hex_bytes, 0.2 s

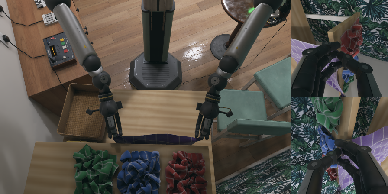R -151 849 178, 21 46 -86, -11 89 45, 0, tips 0 -4 145, 23 -1 145, 0 12 149, -23 -5 144. L 218 854 169, -24 47 -85, -14 -88 -45, 0, tips 0 3 144, 23 -7 145, 0 -10 149, -23 5 144. Base. Camera 2008, -2 93 38, 100 3 0

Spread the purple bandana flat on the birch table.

800800800800800800FFF800800800800800800800800800800800800800800800800800800FFF800800800800800800800800800800800800800800800
